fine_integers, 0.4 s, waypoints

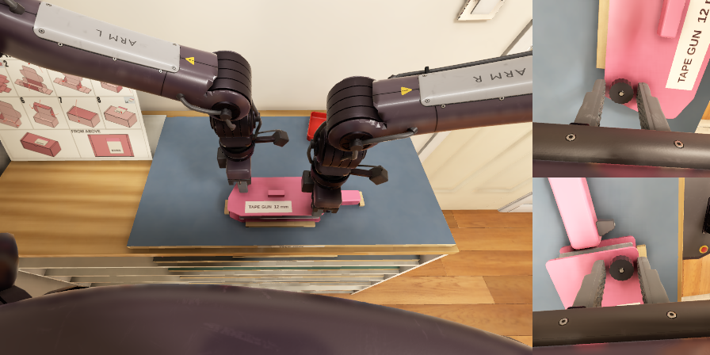R 384 -84 80, 0 0 -100, -100 -3 0, 34. L 428 95 79, -1 0 -100, -99 -14 1, 34. Base. Camera 125 7 585, 53 5 -85, 10 -99 0
38384,-8369,7970,22540,-21882,28,3413,42831,9468,7943,23662,-20587,-34,3362,0,0,0

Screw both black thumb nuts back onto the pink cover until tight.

38399,-8382,7942,30077,-9024,3,3413,42824,9463,7932,30541,-7386,43,3362,-14,-12,0
